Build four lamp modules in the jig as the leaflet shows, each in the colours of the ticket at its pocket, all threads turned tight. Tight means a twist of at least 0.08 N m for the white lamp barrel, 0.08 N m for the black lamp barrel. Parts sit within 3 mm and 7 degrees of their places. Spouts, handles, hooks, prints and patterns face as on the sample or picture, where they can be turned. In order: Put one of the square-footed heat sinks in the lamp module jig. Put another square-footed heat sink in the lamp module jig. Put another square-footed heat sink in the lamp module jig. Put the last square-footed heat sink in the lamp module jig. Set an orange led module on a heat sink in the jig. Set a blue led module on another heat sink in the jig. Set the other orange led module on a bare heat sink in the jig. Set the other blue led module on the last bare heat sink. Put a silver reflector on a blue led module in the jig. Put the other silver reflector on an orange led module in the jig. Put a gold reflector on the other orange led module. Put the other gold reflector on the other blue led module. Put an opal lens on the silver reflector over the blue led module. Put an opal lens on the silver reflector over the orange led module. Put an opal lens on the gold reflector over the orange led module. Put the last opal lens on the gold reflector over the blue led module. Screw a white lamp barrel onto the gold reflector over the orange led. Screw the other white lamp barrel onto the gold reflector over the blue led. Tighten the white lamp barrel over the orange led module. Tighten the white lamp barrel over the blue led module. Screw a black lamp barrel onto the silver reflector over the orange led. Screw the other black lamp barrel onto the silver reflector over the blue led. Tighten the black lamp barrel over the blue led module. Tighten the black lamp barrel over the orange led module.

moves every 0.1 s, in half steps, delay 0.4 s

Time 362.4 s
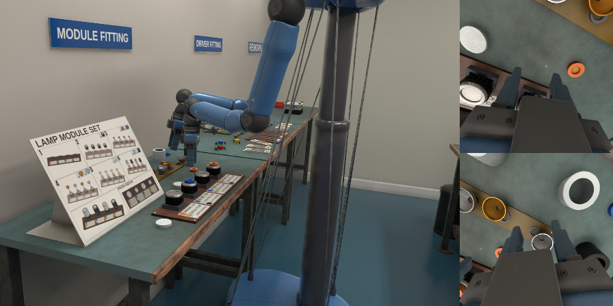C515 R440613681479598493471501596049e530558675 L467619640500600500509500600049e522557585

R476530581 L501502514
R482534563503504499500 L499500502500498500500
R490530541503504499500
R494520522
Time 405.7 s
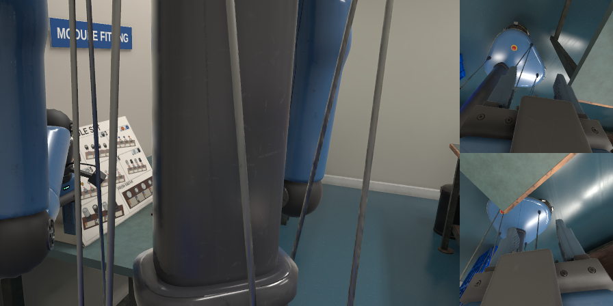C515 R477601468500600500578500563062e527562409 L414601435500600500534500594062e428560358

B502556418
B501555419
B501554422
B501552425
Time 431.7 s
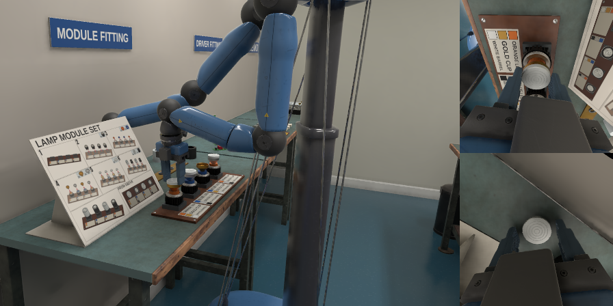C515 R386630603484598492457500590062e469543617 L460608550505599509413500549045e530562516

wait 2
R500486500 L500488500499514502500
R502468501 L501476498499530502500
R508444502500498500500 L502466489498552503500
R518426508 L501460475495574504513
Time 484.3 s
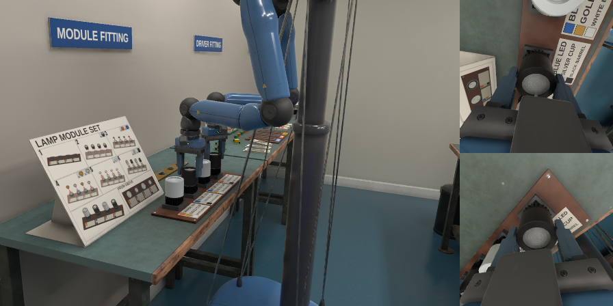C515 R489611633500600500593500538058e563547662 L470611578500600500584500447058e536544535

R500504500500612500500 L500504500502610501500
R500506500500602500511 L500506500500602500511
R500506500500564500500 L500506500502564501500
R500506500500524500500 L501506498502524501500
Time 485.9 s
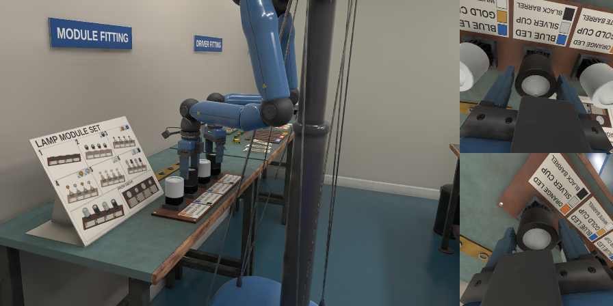C515 R489612633500600500561500421069e563547661 L470612578500600500471500404069e536544534

R500500500500390500500 L500500500500390500500
R500500500500392500500 L500500500500392500500
R500500500500392500500 L500498500500392500500
R500500500502390501500 L500498500501390498500
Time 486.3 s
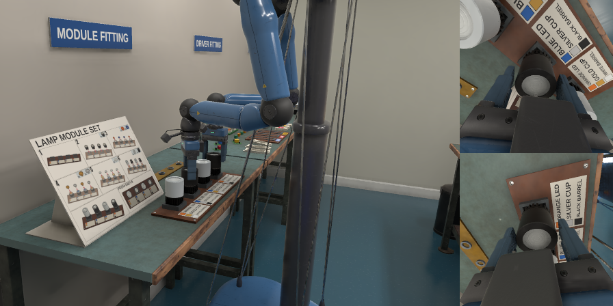C515 R489612633500600500599500486069e564547661 L470612578500600501546501411069e536544535

R500500500502390501500 L502500501501390498500
R500498500500392500500 L500500500498392499500
R500498500500392500500 L500500500498392499500
R500500500500392500500 L500500500500392500500
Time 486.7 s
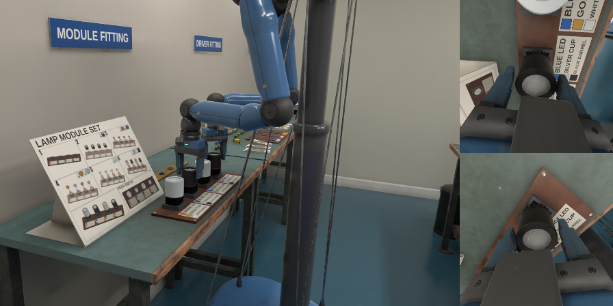C515 R489612633500600500578500563069e564547662 L470611578500600501596500473069e536544534

R500500500500392500500 L501500498500392500500
R500500500500390500500 L500500500501390498500
R500500500500390500500 L500500500501390498500
R500500500500392500500 L500500500500392500500
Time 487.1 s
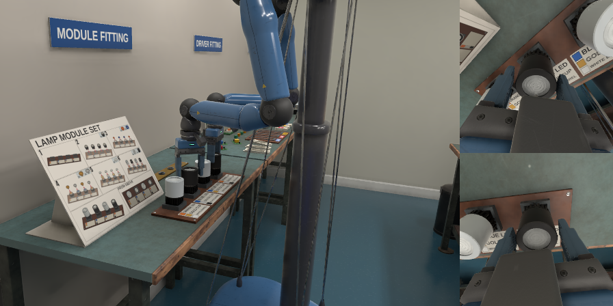C515 R489612633500600500506500600069e564547662 L470612578500600500585500553069e536544534

R500500500500392500500 L500500500500392500500
R500500500502392501500 L500500500500392500500
R500500500502390501500 L500500500500390500500
R500500500500390500500 L502500501500390500500
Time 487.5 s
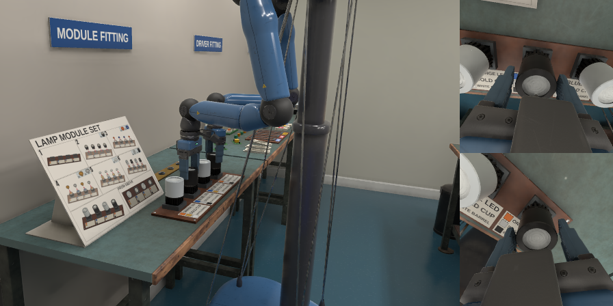C515 R489612633500600499431500572069e564547661 L470612578500600500519500598069e536544535

R500500500500392500500 L502498501500392500500
R500500500500392500500 L500498500500392500500
R500498500500392500500 L500500500500392500500
R500498500500390500500 L500500500500390500500
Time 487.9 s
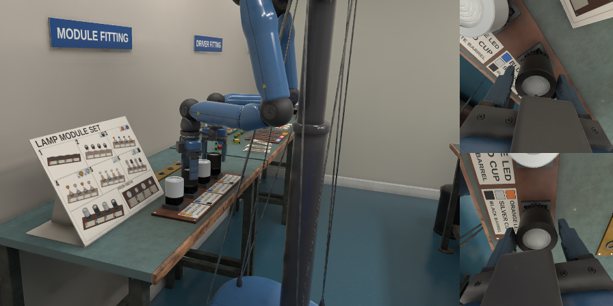C515 R489612633500600500400500498069e564547661 L470612578500600500440500580069e536544534

R500500500500390500500 L500500500500390500500
R500500500500392500500 L500500500500392500500
R500500500499392502500 L500500500502392501500
R500500500499398502478 L500500500502398501478
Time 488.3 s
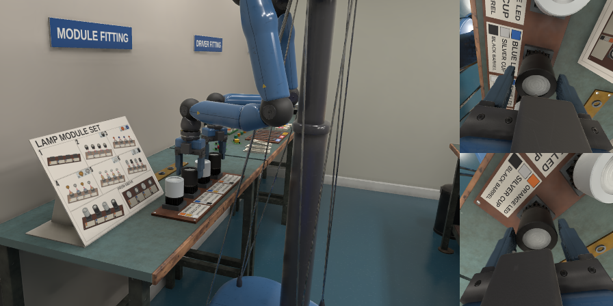C515 R489612633500600500434500425069e563547661 L470612578500600500401500510069e536544534

R502500501500432500500 L500500500501432498500
R500500500500472500500 L500498500500472500500
R500500500500492500500 L500498500500492500500
L500500500
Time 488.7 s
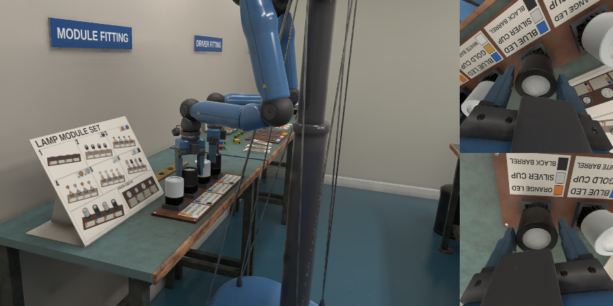C515 R489612633500600499508499400069e564547661 L470612578500600500424500435069e536544534

hold
hold
hold
hold
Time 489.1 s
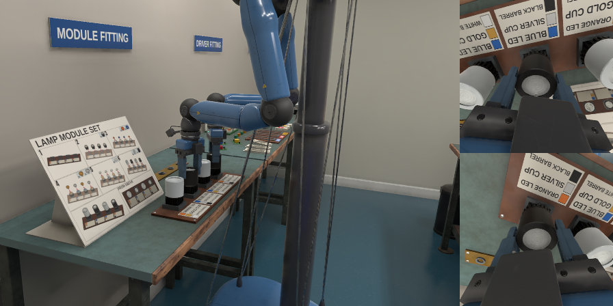C515 R489612633500600500522500402059e564547661 L470611578500600501433500426059e536544534

R500498500500516500500 L500500500500516500500
R500498500500538500500 L500500500500538500500
R500498500500568500500 L500500500500568500500
R500498500500594500500 L500500500500594500500
R501498498500606500500 L500500500500606500500
R501498498500610500500 L500500500500608500500
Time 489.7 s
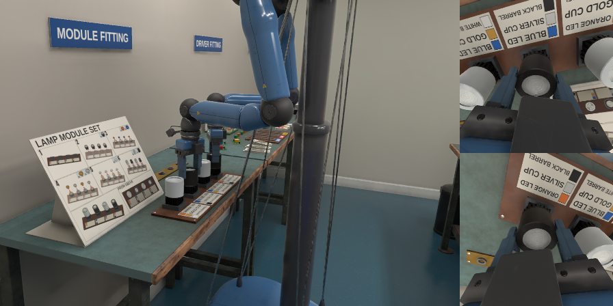C515 R489612633500600500513500401058e564547661 L470612578500600500427500432059e536544534

R500500500498610499500 L500500500499610502500
R500500500498608499500 L500500500499610502500
R500500500500610500500 L500500500500610500500
R501500498500610500500 L500500500500610500500
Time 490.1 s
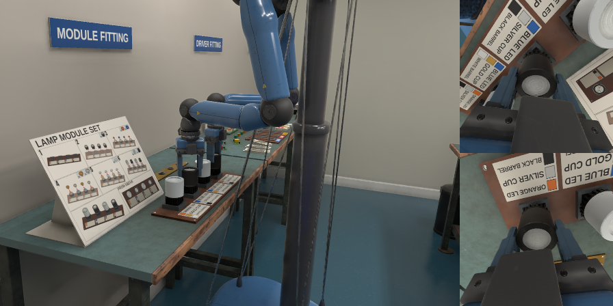C515 R489612633500600500445500416058e564547662 L470612578500600500400500496059e536544535

R500500500498610499500 L500500500502610501500
R500500500498610499500 L500500500502610501500
R500500500500610500500 L500500500501610503500
R501500498500608500500 L500500500501608503500
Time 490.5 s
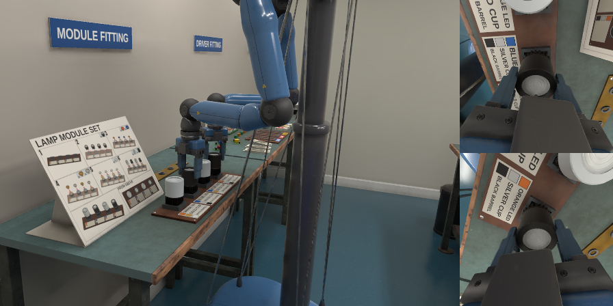C515 R489612633500600500401500485058e564547662 L470612578500600500430500571059e536544535

R500500500498608499500 L499500502500608500500
R500500500498610499500 L499500502500610500500
R500500500500610500500 L500500500502610501500
R500500500500610500500 L500500500502610501500
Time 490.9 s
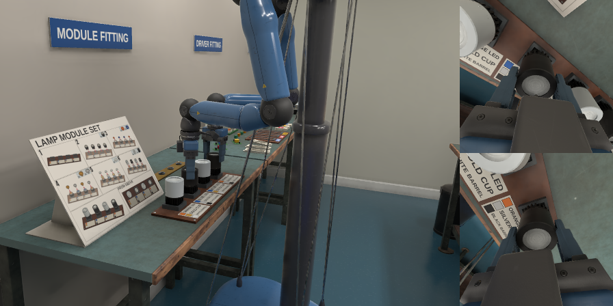C515 R489612633500600500422500563058e564547662 L470612578500600500506500600059e536544534

R500500500499610502500 L500500500500610500500
R500500500499610502500 L499500502500610500500
R500500500500610500500 L500500500502610501500
R498500499498610499500 L500500500502610501500
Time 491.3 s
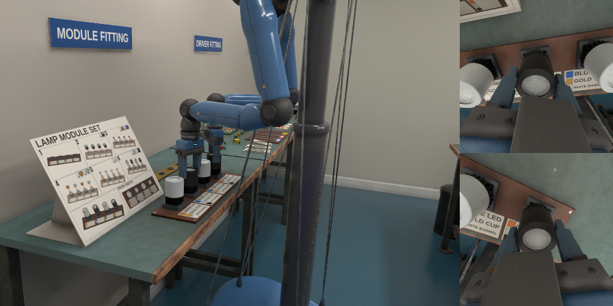C515 R489612633500600500494500600058e563547661 L470612578500600500578500563059e536544534

R500500500500610500500 L500500500500608500500
R500500500499608502500 L502500501500608500500
R500500500499608502500 L502500501500610500500
R500500500500610500500 L500500500500610500500
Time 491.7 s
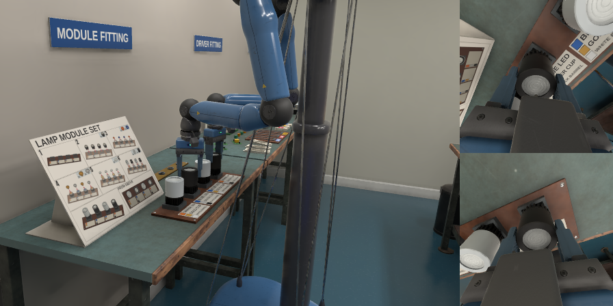C515 R489612633500600500570500572058e563547661 L470612578500600500599500485059e536544534

R500500500500610500500 L500500500500610500500
R500500500500610500500 L500500500500610500500
R500500500500610500500 L500500500500610500500
R500500500500602500511 L500500500500602500511
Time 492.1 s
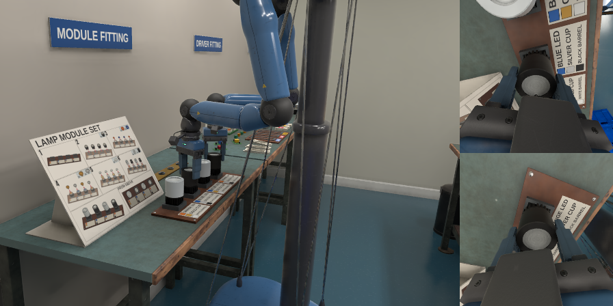C515 R489612633500600500600500497058e563547661 L470612578500600500556500417059e536544534

R500498500500564500500 L500500500500564500500
hold
hold
R501500498
